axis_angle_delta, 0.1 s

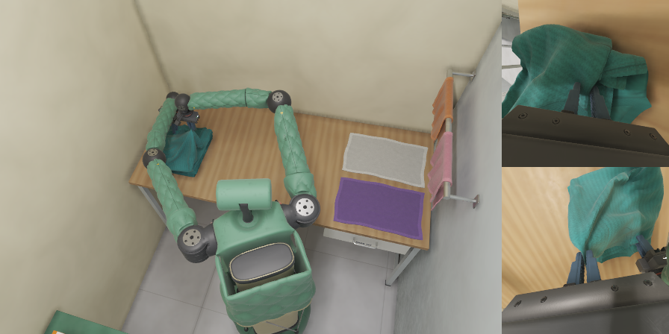R 824 139 1092, 0 0 -100, 54 84 0, 6. L 993 260 909, -42 27 -87, 73 -46 -50, 20. Base. Camera -567 40 2698, 54 -7 -84, -28 -96 -10

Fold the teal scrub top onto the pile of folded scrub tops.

right position: 0.0 0.0 0.0; rotation: -0.28 0.96 0.06 0.1; gripper: 0.7
left position: -0.1 0.0 0.2; gripper: 1.3
base: 0.0 0.0 0.0
